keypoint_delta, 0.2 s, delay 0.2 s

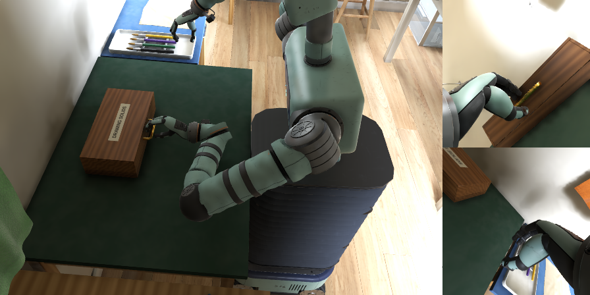R -95 767 1155, 0 100 -1, -100 0 6, 40, tips 12 13 105, 18 66 105, 3 66 105. L -169 861 789, -81 58 5, 58 82 -4, 25, tips 12 -21 104, 17 -58 105, 3 -58 105. Base. Camera 1728, 4 76 65, 100 -5 0

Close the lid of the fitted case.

R511496495540500498459500503t500476499i500522499m500524500 L518461494547554497475479503t500528500i500473500m500472500 B500500500
